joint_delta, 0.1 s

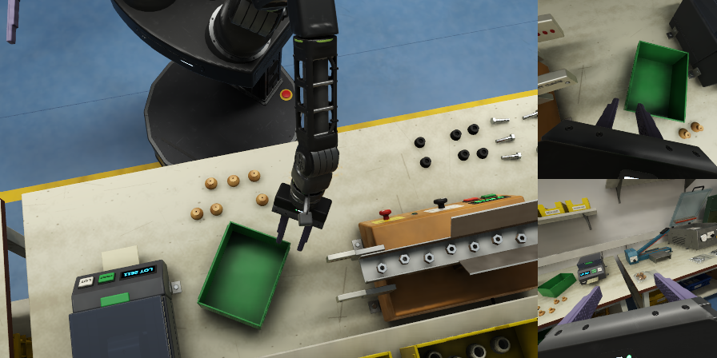R joints 31 -15 -10 143 79 54 39, 450 -261 280, 81 51 -28, 54 -84 4, 110. L joints 18 6 -29 114 9 26 -45, 431 531 122, 41 9 -91, 22 -98 0, 38. Torso joints 543. Camera 704 634 1337, -28 -17 -94, -54 84 1

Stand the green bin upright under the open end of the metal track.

R500500500500500499500500 L516536512489542480468500
